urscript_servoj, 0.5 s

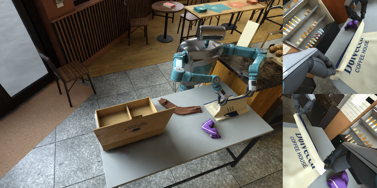R joints 115 37 -102 109 67 -59 57, 564 -88 139, 1 0 -100, 91 42 1, 0, tips 13 37 125, 23 49 125, 5 53 126. L joints 107 52 -91 112 69 -61 41, 564 176 139, 1 0 -100, -91 42 -1, 0, tips 14 -39 125, 24 -48 125, 5 -50 126. Torso joints 197. Base. Camera 1227 -977 1162, -67 22 -70, 33 95 -2
servoj([2.0152, 0.6424, -1.7734, 1.9070, 1.1636, -1.0251, 0.9919]) # right
rq_move(255) # right
set_thumb([0.013, 0.037, 0.125]) # right
set_index([0.023, 0.049, 0.125]) # right
set_middle([0.005, 0.053, 0.126]) # right
servoj([1.8622, 0.9096, -1.5825, 1.9564, 1.2013, -1.0658, 0.7167]) # left
rq_move(255) # left
set_thumb([0.014, -0.039, 0.125]) # left
set_index([0.024, -0.048, 0.125]) # left
set_middle([0.005, -0.050, 0.126]) # left
set_torso([0.197])
set_base([0.000, 0.000, 0.0000])

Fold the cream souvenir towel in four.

servoj([2.0131, 0.6468, -1.7726, 1.9222, 1.1654, -1.0349, 0.9994]) # right
set_thumb([0.017, 0.063, 0.116]) # right
set_index([0.020, 0.036, 0.119]) # right
set_middle([0.005, 0.044, 0.122]) # right
servoj([1.8592, 0.9174, -1.5815, 1.9744, 1.2039, -1.0732, 0.7251]) # left
rq_move(254) # left
set_thumb([0.017, -0.061, 0.117]) # left
set_index([0.019, -0.034, 0.119]) # left
set_middle([0.005, -0.043, 0.122]) # left
